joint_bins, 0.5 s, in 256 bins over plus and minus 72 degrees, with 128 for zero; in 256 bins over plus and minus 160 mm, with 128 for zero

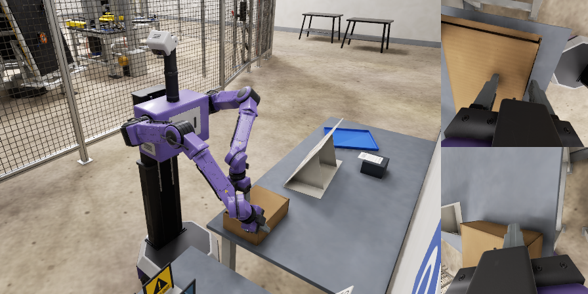R joints 112 -4 -3 61 -137 56 118, 679 -110 858, 25 59 -77, 25 -81 -54, 0. L joints 114 -4 53 79 -44 -69 2, 515 -60 876, 13 1 -99, -99 -6 -14, 60. Torso joints 713. Base. Camera 1171 -939 1733, -58 66 -47, 75 66 0

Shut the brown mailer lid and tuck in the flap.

128 128 128 127 128 128 128 0 127 127 127 127 127 129 128 162 128 128 128 128
